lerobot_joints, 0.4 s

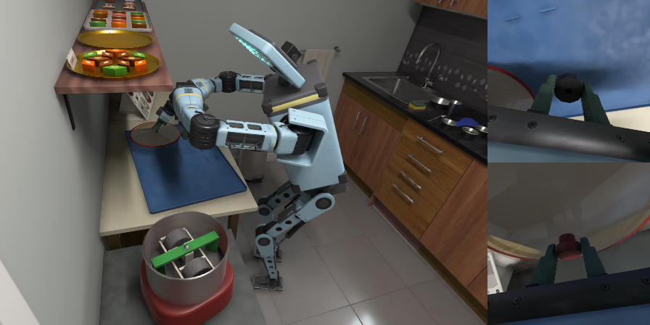R joints 110 18 -92 71 -124 62 -123, 714 -92 101, 58 5 -81, -9 100 0, 34. L joints 122 21 -89 91 95 -93 77, 517 65 181, 0 0 -100, -12 99 0, 37. Torso joints 409. Base. Camera 224 1194 870, 1 -82 -58, -99 -9 10
{"right_j1.pos": 109.9, "right_j2.pos": 18.5, "right_j3.pos": -91.7, "right_j4.pos": 71.2, "right_j5.pos": -123.8, "right_j6.pos": 62.1, "right_j7.pos": -123.1, "right_grip.pos": 31, "left_j1.pos": 122.0, "left_j2.pos": 20.9, "left_j3.pos": -89.2, "left_j4.pos": 90.6, "left_j5.pos": 95.3, "left_j6.pos": -92.7, "left_j7.pos": 76.8, "left_grip.pos": 34, "t1.pos": 408.8, "forward.pos": 0.0, "left.pos": 0.0, "turn_left.pos": 0.0}

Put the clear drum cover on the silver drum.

{"right_j1.pos": 116.5, "right_j2.pos": 25.3, "right_j3.pos": -89.3, "right_j4.pos": 84.0, "right_j5.pos": -119.7, "right_j6.pos": 70.5, "right_j7.pos": -121.8, "right_grip.pos": 23, "left_j1.pos": 123.7, "left_j2.pos": 19.3, "left_j3.pos": -87.6, "left_j4.pos": 79.8, "left_j5.pos": 96.0, "left_j6.pos": -95.9, "left_j7.pos": 67.4, "left_grip.pos": 25, "t1.pos": 408.8, "forward.pos": 0.0, "left.pos": 0.0, "turn_left.pos": 0.0}
